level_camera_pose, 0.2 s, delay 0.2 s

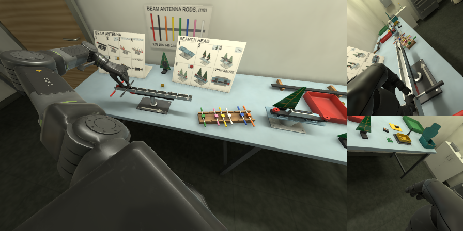R 549 288 -236, 0 100 1, 92 0 39, 96, tips 15 -12 123, 21 106 124, 4 106 125, -13 107 122, -28 104 102. L -285 411 546, 22 97 -5, -95 23 22, 9, tips 15 -30 125, 16 -63 126, 7 -45 63, -10 -42 56, -21 -41 51. Base. Head 45 50. Camera 543, -2 79 62, 100 2 0
R637572191500600501592500539096t500500500i500500500m500500500r500500500l500500500 L429603386522597495405523522009t500500500i500500500m500500500r500500500l500500500 B500500500 E500500

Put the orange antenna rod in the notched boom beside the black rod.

L432590386521598495405522521013t500504500i500497500m500501508r500502508l501502507
